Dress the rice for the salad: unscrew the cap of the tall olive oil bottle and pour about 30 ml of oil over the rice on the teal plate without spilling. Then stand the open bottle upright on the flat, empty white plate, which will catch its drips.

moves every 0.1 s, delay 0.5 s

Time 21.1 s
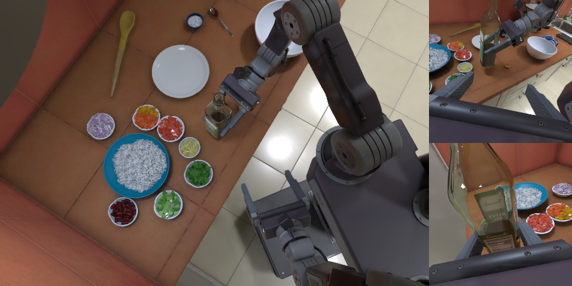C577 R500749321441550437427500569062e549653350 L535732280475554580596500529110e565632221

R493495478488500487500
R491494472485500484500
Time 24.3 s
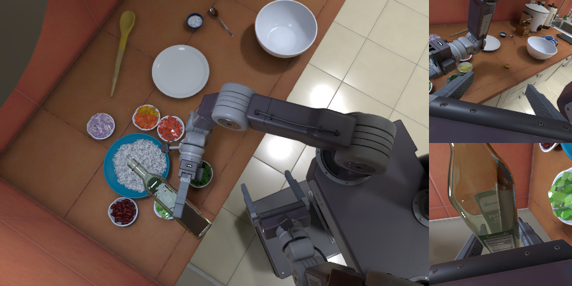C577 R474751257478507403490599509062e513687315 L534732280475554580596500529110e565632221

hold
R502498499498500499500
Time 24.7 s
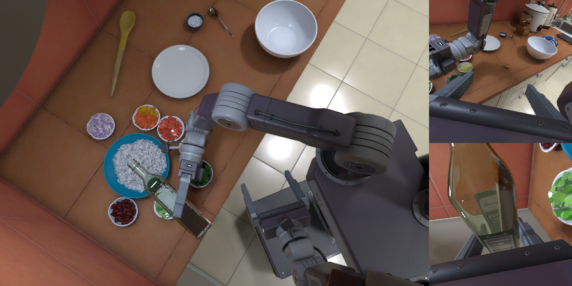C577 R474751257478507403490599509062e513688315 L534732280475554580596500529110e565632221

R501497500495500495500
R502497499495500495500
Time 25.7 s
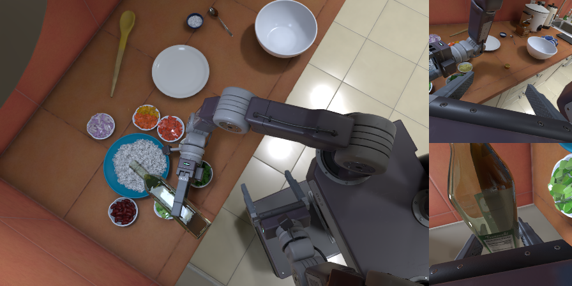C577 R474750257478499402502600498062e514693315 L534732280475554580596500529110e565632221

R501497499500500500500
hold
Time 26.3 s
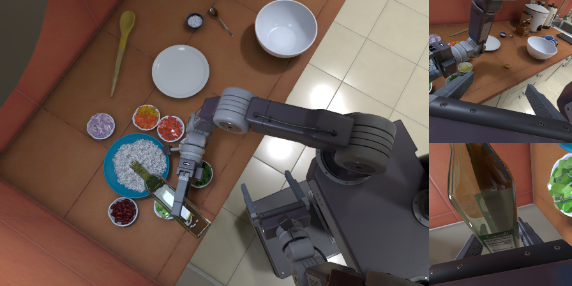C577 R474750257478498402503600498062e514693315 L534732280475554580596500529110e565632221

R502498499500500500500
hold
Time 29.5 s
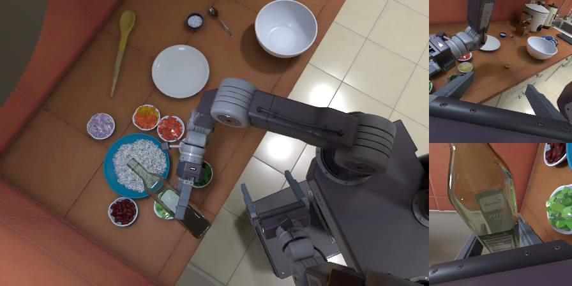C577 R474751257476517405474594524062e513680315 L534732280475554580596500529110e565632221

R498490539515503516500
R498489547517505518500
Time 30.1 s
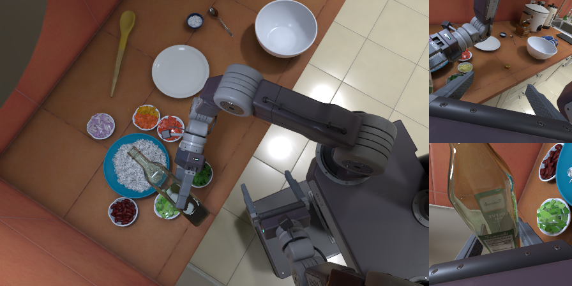C577 R474749268471527408462585537062e515674319 L534732280475554580596500529110e565632221

R496497559518509514500
R496499561518509512500
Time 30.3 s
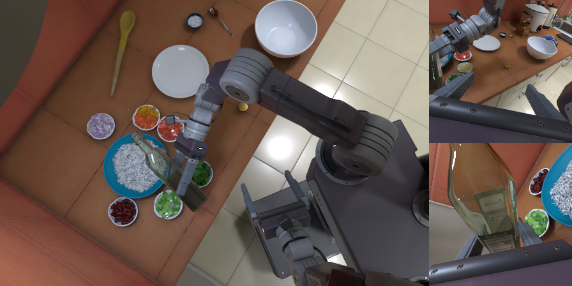C577 R473747278463534414453573549062e518667324 L534732280475554580596500529110e565632221

R496499562517510511500
R497499563516510510500
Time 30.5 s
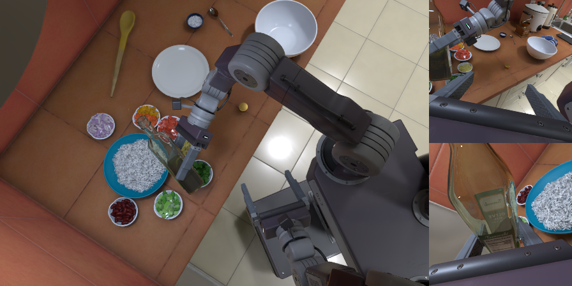C577 R472746290453541422448559562062e523661329 L534732280475554580596500529110e565632221

R497499564515511508500
R497498565513511507500
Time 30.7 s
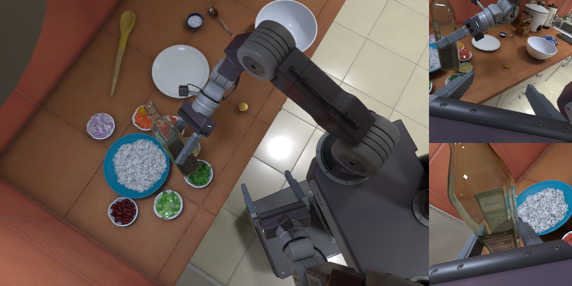C577 R471746303443545431447544572062e527657333 L534732280475554580596500529110e565632221

R498498565511511505500
R498498565508510503500
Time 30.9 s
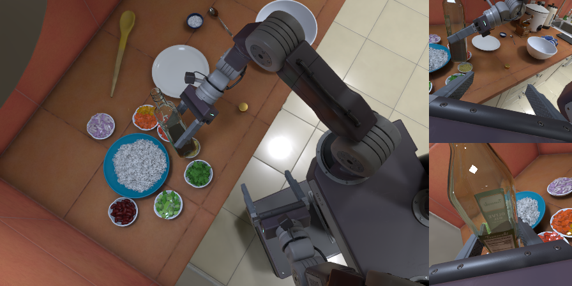C577 R469746316435548441448530580062e531655337 L534732280475554580596500529110e565632221

R498499565505509502500
R498501563502507501500
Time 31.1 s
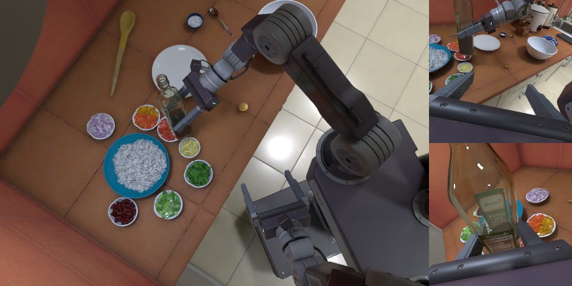C577 R469747329428549451453517587062e535655341 L534732280475554580596500529110e565632221

R499512553
R500524540501503501500
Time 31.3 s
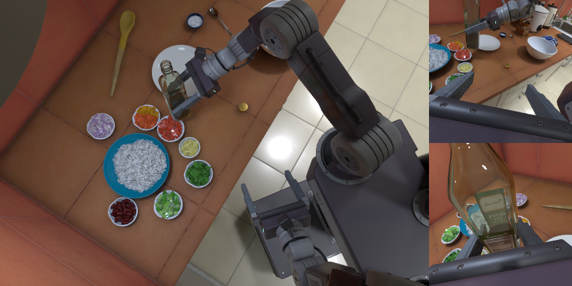C577 R468747343422550461459507591062e539656344 L534732280475554580596500529110e565632221

R500529521501502501500
R501526507
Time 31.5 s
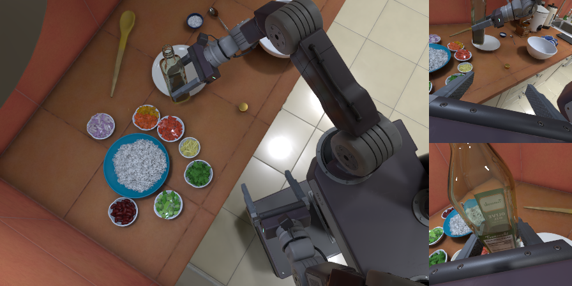C577 R467747357419550469465502594062e541658348 L535732280475554580596500529110e565632221

R501518499
R501510498
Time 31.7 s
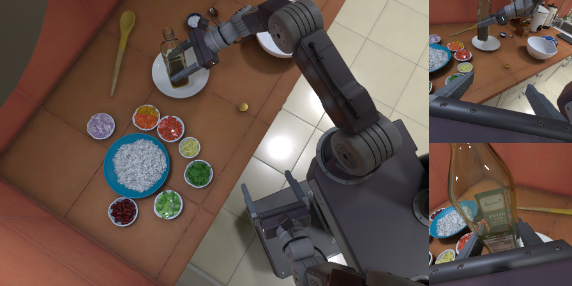C577 R466748370418550472468501595062e544664351 L535732280475554580596500529110e565632221

R501503499
R502500499
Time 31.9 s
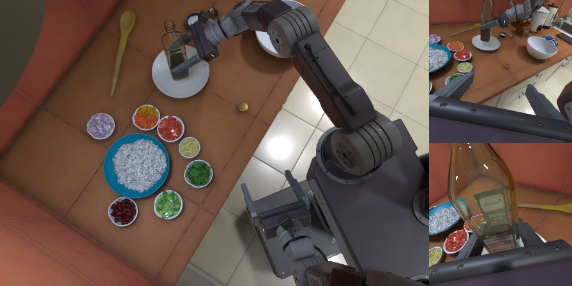C577 R466755377418550473469501595062e545675354 L535732280475554580596500529110e565632221

hold
hold
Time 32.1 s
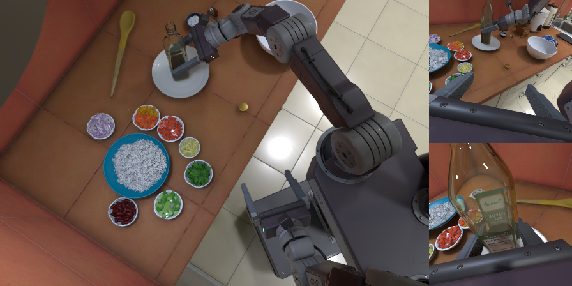C577 R466760378417550474470500595062e546682354 L534732280475554580596500529110e565632221

R501499498500500500540
R501499498500500500540
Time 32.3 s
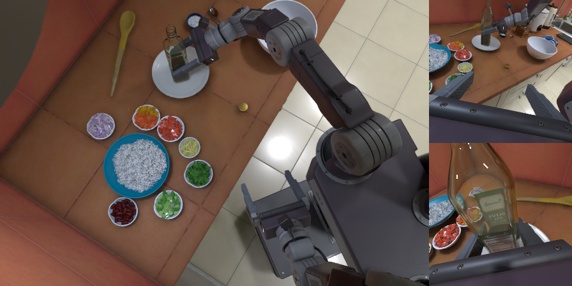C577 R466762378417550474470500595062e546685354 L535732280475554580596500529110e565632221

R501499499500500500540
R501499499500500500514
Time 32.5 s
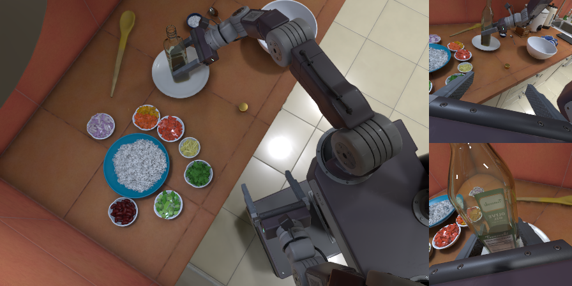C577 R466762378417550474470500595062e546686354 L535732280475554580596500529110e565632221

hold
hold
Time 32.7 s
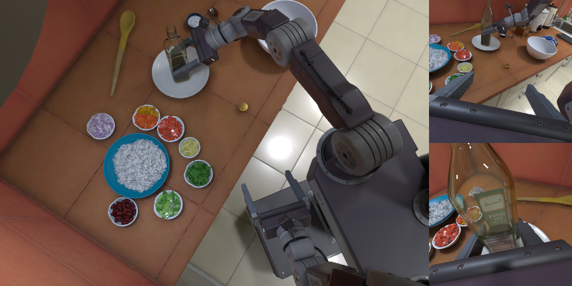C577 R466762378417550474470500595062e546686354 L535732280475554580596500529110e565632221

hold
hold
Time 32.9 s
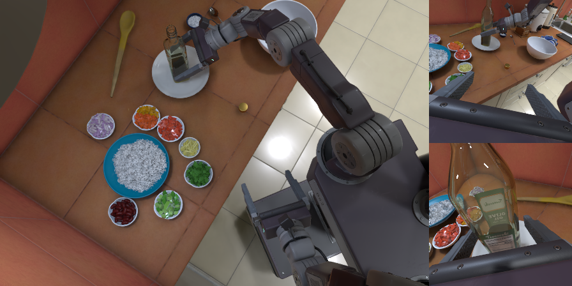C577 R466762378417550474470500595102e546685354 L535732280475554580596500529110e565632221

hold
R504496500
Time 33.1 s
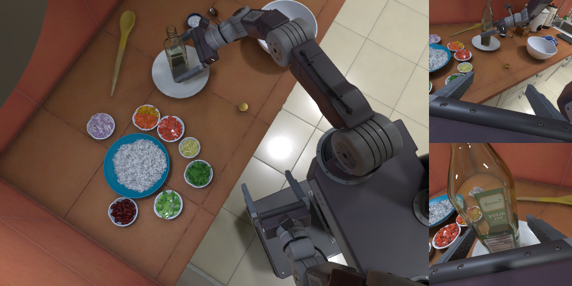C577 R466762378417550474470500595110e546686354 L535732280475554580596500529110e565632221

R509492502
R518487504
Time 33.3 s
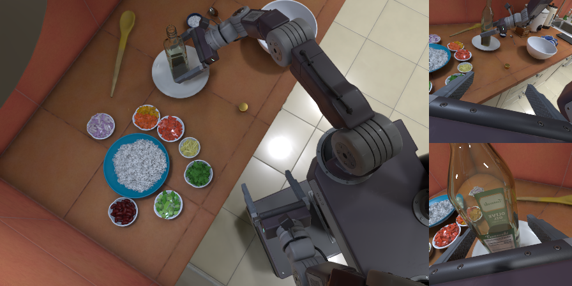C577 R466762378417550474470500595110e546686354 L535732280475554580596500529110e565632221

R527481506
R534475509
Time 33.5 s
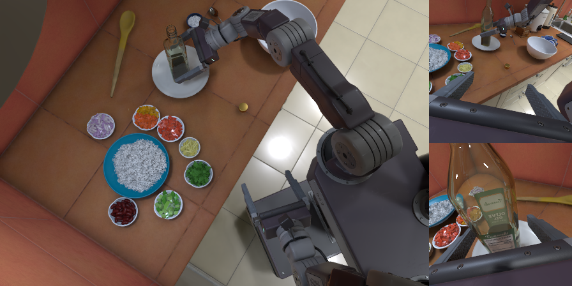C577 R466762378417550474470500595110e546686354 L535732280475554580596500529110e565632221

R538473511
R536474510
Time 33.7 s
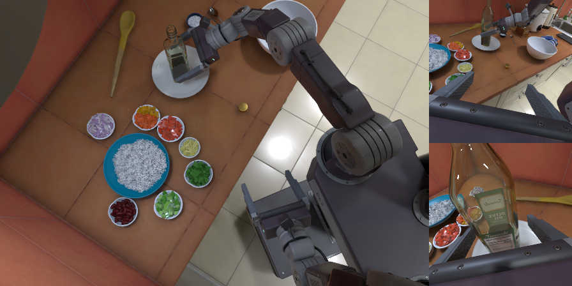C577 R467762379417550474470500595110e546685354 L535732280475554580596500529110e565632221

R530478507
R521485504
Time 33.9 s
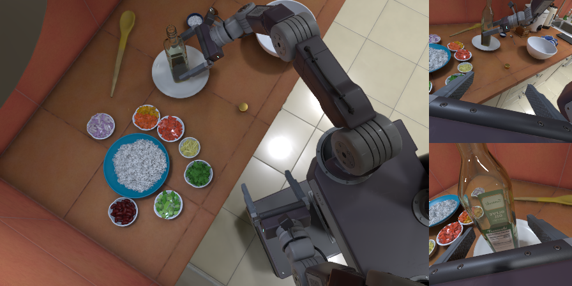C577 R472759380417550474470500595110e548682355 L535732280475554580596500529110e565632221

R513490502
R506495501
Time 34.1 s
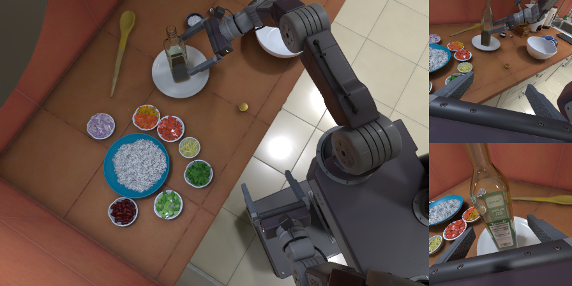C577 R479753382417550475471500596110e552676357 L535732280475554580596500529110e565632221

hold
hold
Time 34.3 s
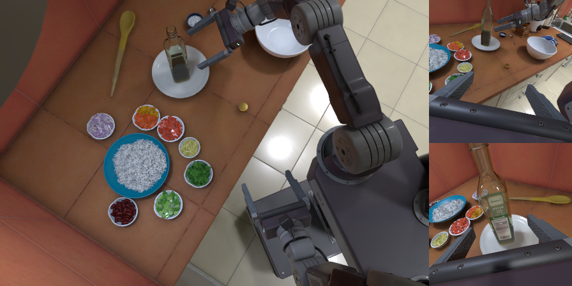C577 R486748384417550475471500596110e557670358 L535732280475554580596500529110e565632221

hold
hold
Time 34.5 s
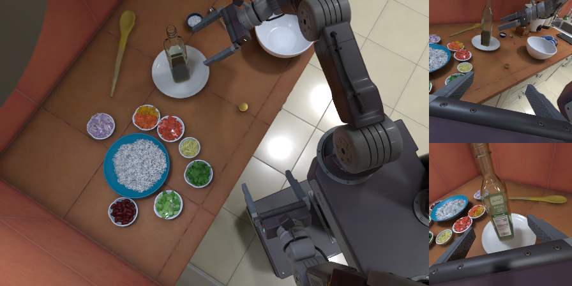C577 R490745386417550474470500596110e560667359 L535732280475554580596500529110e565632221

hold
R500499498
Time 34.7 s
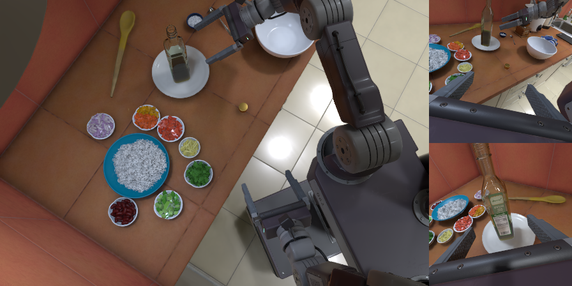C577 R491745386417550474470500595110e561667359 L535732280475554580596500529110e565632221

R499499498
hold
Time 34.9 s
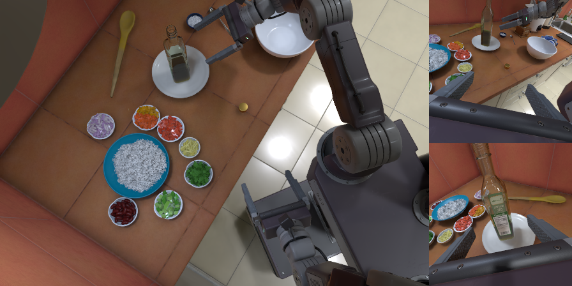C577 R491745386417550474470500595110e561667359 L535732280475554580596500529110e565632221

hold
hold
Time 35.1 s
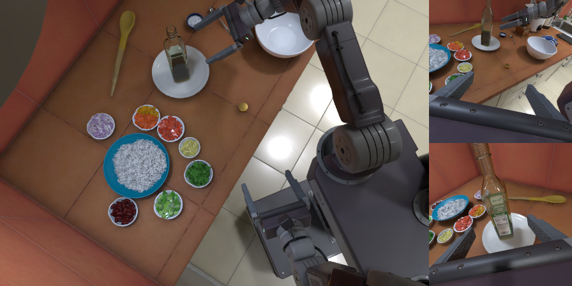C577 R491745386417550474470500595110e561667359 L535732280475554580596500529110e565632221

hold
hold
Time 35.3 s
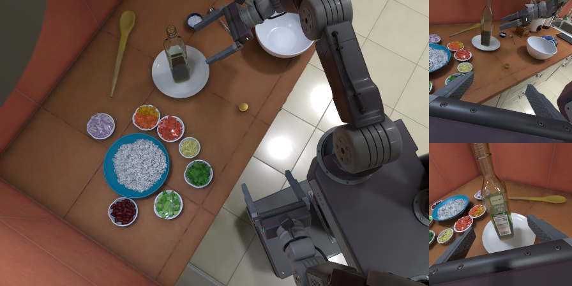C577 R491745386417550474470500595110e561667359 L535732280475554580596500529110e565632221

hold
hold
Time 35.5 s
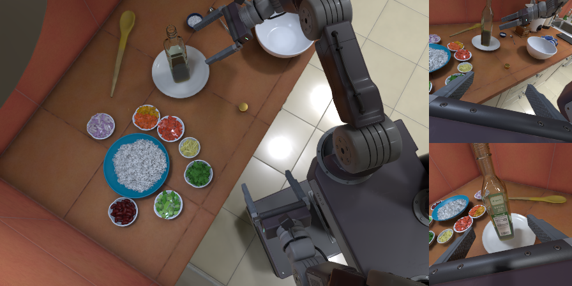C577 R491745386417550474470500595110e560667359 L535732280475554580596500529110e565632221

hold
hold
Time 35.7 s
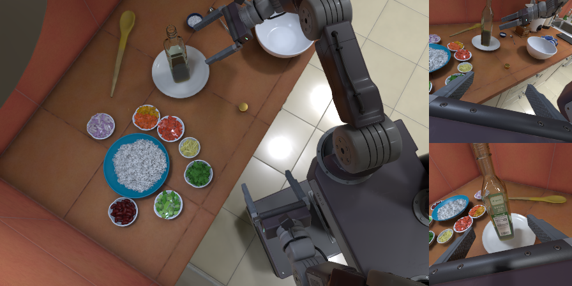C577 R491745386417550474470500595110e560667359 L535732280475554580596500529110e565632221

hold
hold
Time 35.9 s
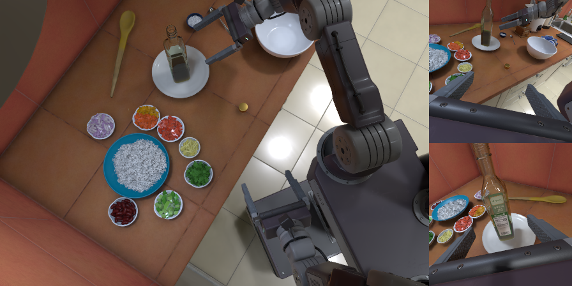C577 R491745386417550474470500595110e560667359 L535732280475554580596500529110e565632221

hold
hold
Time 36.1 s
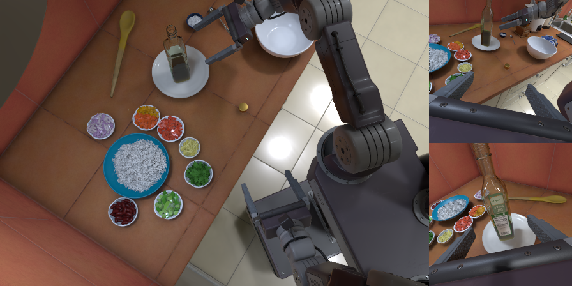C577 R491745386417550474470500595110e560667359 L535732280475554580596500529110e565632221

hold
hold
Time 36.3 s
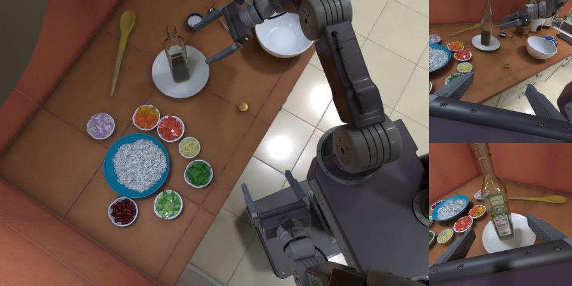C577 R491745386417550474470500595110e560667359 L535732280475554580596500529110e565632221

hold
hold
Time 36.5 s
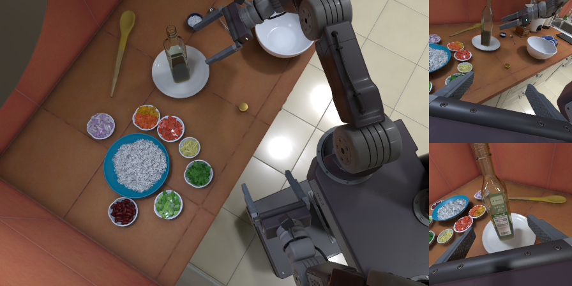C577 R491745386417550474470500595110e560667359 L535732280475554580596500529110e565632221

hold
hold
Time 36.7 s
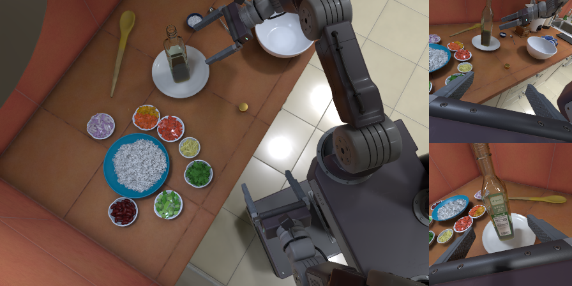C577 R491745386417550474470500595110e560667359 L535732280475554580596500529110e565632221

done
